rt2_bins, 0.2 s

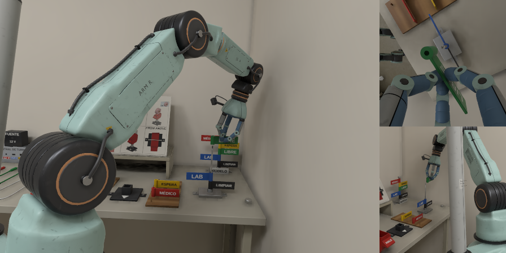R 546 -5 230, -11 26 -96, 89 -42 -21, 0, tips 0 -7 145, 10 5 146, -4 2 145. Base. Camera -239 -379 407, 82 55 -16, 56 -83 4

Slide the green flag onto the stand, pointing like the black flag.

0 130 129 128 128 128 126 217 128 128 128 128 128 128 128 128 128 128 128 128
